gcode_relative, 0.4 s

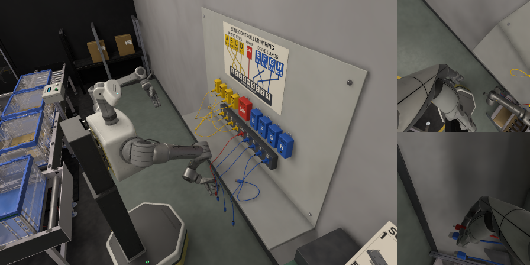R 497 -209 495, -2 -77 -64, 99 -8 7, 0, tips 18 39 122, 20 61 123, 7 48 69, -11 45 61. L 463 408 990, -24 -89 -38, -37 -28 89, 104, tips 9 10 133, 25 -112 135, 6 -113 135, -11 -113 131. Base. Camera -129 -1095 1856, 42 68 -60, 81 -58 -10

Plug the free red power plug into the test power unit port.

T1 G91 G1 X-50.2 Y22.2 Z34.0 A5.4 B-1.0 C-0.6 S0.0
T1 M100 (thumb) -0.5 -0.9 0.8
T1 M100 (middle) 0.0 1.0 -1.0
T1 M100 (ring) 0.0 1.5 -0.9
